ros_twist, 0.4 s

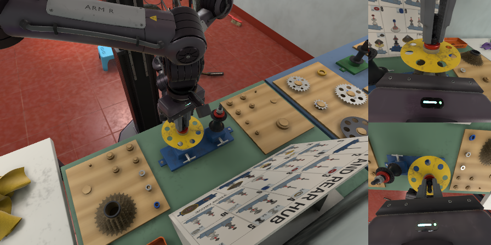R 425 -41 163, 0 0 -100, 14 -99 0, 14. L 423 -38 99, 94 -25 -21, -26 -97 0, 24. Base. Camera 746 -216 653, -53 30 -80, 49 87 0

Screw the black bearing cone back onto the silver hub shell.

right_twist: {linear: {x: -0.001, y: 0.001, z: 0.000}, angular: {x: 0.00, y: 0.00, z: -0.09}}
right_gripper: {position: 0.026}
left_twist: {linear: {x: 0.000, y: 0.000, z: 0.000}, angular: {x: 0.00, y: 0.00, z: 0.00}}
left_gripper: {position: 0.000}
cmd_vel: {linear: {x: 0.000, y: 0.000}, angular: {z: 0.000}}
